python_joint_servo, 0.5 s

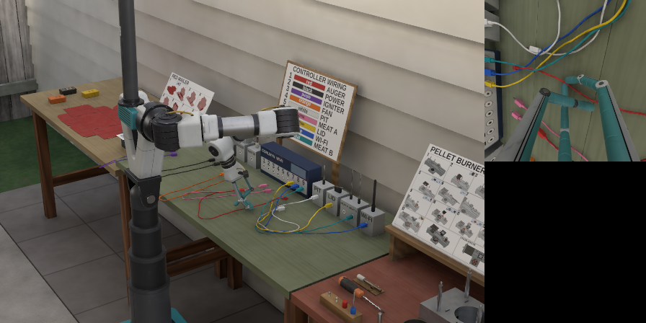R joints 94 25 -118 123 -124 80 127, 416 -81 17, 40 -15 -91, -85 31 -42, 32, tips 0 53 154, 9 1 199, -4 1 199. Torso joints 417. Base. Camera -908 -2318 1330, 46 80 -40, 87 -50 0
arm.servo_j([1.647, 0.430, -2.063, 2.155, -2.169, 1.403, 2.222])
arm.gripper.move(0.032)
arm.move_thumb(0.000, 0.053, 0.154)
arm.move_index(0.009, 0.001, 0.199)
arm.move_middle(-0.004, 0.001, 0.199)
torso.move(0.417)
base.move(0.000, 0.000, 0.000)

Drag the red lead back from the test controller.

arm.servo_j([1.608, 0.368, -2.035, 2.195, -2.161, 1.488, 2.327])
arm.gripper.move(0.028)
arm.move_index(0.003, 0.002, 0.198)
arm.move_middle(0.004, -0.002, 0.196)
torso.move(0.418)
